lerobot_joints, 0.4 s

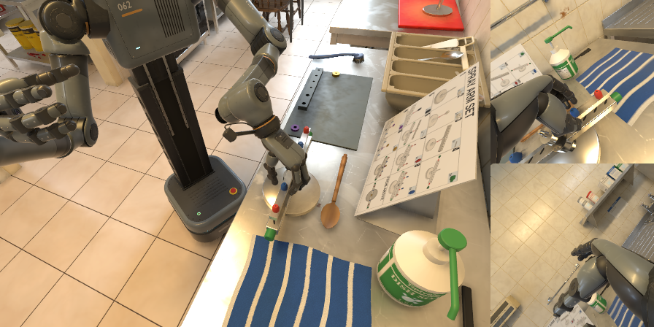R joints 15 23 32 107 -88 58 -143, 547 -280 1349, 30 95 11, 93 -32 18, 96, tips 17 -13 122, 29 106 123, 6 107 125, -18 107 121. L joints 50 21 -53 83 15 -80 84, 682 14 998, 10 -14 -98, -93 -37 -4, 31, tips 17 -23 123, 26 -71 125, 6 -70 124, -13 -40 66. Torso joints 746. Base. Camera 955 -247 1529, -56 33 -76, 59 80 -9
{"right_j1.pos": 15.1, "right_j2.pos": 22.8, "right_j3.pos": 31.6, "right_j4.pos": 107.3, "right_j5.pos": -87.9, "right_j6.pos": 58.2, "right_j7.pos": -143.0, "right_grip.pos": 100, "right_thumb_x.pos": 16.8, "right_thumb_y.pos": -12.7, "right_thumb_z.pos": 121.9, "right_index_x.pos": 29.1, "right_index_y.pos": 106.0, "right_index_z.pos": 123.5, "right_middle_x.pos": 5.6, "right_middle_y.pos": 107.0, "right_middle_z.pos": 124.6, "right_ring_x.pos": -18.0, "right_ring_y.pos": 106.8, "right_ring_z.pos": 121.1, "left_j1.pos": 50.2, "left_j2.pos": 21.1, "left_j3.pos": -53.0, "left_j4.pos": 82.5, "left_j5.pos": 14.8, "left_j6.pos": -80.1, "left_j7.pos": 84.5, "left_grip.pos": 33, "left_thumb_x.pos": 16.5, "left_thumb_y.pos": -22.7, "left_thumb_z.pos": 123.3, "left_index_x.pos": 25.7, "left_index_y.pos": -70.9, "left_index_z.pos": 124.9, "left_middle_x.pos": 5.6, "left_middle_y.pos": -70.5, "left_middle_z.pos": 124.5, "left_ring_x.pos": -13.1, "left_ring_y.pos": -40.1, "left_ring_z.pos": 66.1, "t1.pos": 745.6, "forward.pos": 0.0, "left.pos": 0.0, "turn_left.pos": 0.0}

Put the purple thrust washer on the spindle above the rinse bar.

{"right_j1.pos": 15.1, "right_j2.pos": 22.8, "right_j3.pos": 31.5, "right_j4.pos": 107.2, "right_j5.pos": -87.9, "right_j6.pos": 58.2, "right_j7.pos": -143.0, "right_grip.pos": 100, "right_thumb_x.pos": 16.8, "right_thumb_y.pos": -12.7, "right_thumb_z.pos": 121.9, "right_index_x.pos": 29.1, "right_index_y.pos": 105.9, "right_index_z.pos": 123.5, "right_middle_x.pos": 5.6, "right_middle_y.pos": 107.0, "right_middle_z.pos": 124.6, "right_ring_x.pos": -18.0, "right_ring_y.pos": 106.8, "right_ring_z.pos": 121.1, "left_j1.pos": 51.3, "left_j2.pos": 21.4, "left_j3.pos": -51.4, "left_j4.pos": 84.3, "left_j5.pos": 15.9, "left_j6.pos": -82.7, "left_j7.pos": 83.3, "left_grip.pos": 33, "left_thumb_x.pos": 16.7, "left_thumb_y.pos": -22.7, "left_thumb_z.pos": 123.3, "left_index_x.pos": 25.9, "left_index_y.pos": -71.7, "left_index_z.pos": 124.7, "left_middle_x.pos": 5.6, "left_middle_y.pos": -70.2, "left_middle_z.pos": 124.0, "left_ring_x.pos": -13.3, "left_ring_y.pos": -40.0, "left_ring_z.pos": 66.4, "t1.pos": 745.6, "forward.pos": 0.0, "left.pos": 0.1, "turn_left.pos": 0.0}
